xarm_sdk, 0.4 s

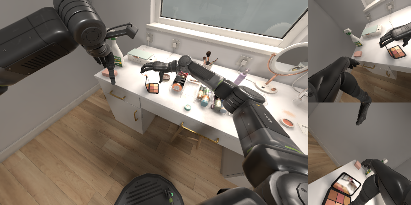R 684 -188 103, 34 37 -86, 35 80 49, 96, tips 15 -21 118, 21 114 119, 4 116 120, -13 116 116, -28 113 96. L 558 18 250, 0 0 -100, -100 0 0, 96, tips 15 12 123, 21 -106 124, 4 -106 125, -13 -107 122, -28 -104 102. Camera 158 -27 506, 60 -22 -76, -29 -96 5
right.set_servo_cartesian([684.5, -187.9, 103.0, 150.5, 8.2, 151.6])
right.set_gripper_position(850)
right.move_thumb(15.0, -21.3, 118.0)
right.move_index(21.0, 114.1, 119.3)
right.move_middle(3.9, 115.8, 120.1)
right.move_ring(-12.7, 116.1, 116.0)
right.move_little(-28.1, 112.7, 96.3)
left.set_servo_cartesian([557.9, 18.4, 249.6, 179.9, 0.1, -89.9])
left.set_gripper_position(850)
left.move_thumb(15.1, 12.0, 123.1)
left.move_index(21.1, -105.7, 124.2)
left.move_middle(4.0, -106.2, 125.3)
left.move_ring(-12.5, -106.9, 121.5)
left.move_little(-28.1, -104.4, 102.2)

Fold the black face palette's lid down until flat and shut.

right.set_servo_cartesian([679.4, -200.2, 70.7, 150.3, 3.3, 159.7])
right.move_thumb(15.0, -21.6, 117.9)
right.move_index(21.0, 114.3, 119.2)
right.move_middle(3.9, 115.9, 120.8)
right.move_little(-28.5, 112.6, 95.8)
left.set_servo_cartesian([558.1, 18.7, 249.4, 179.9, 0.0, -89.9])
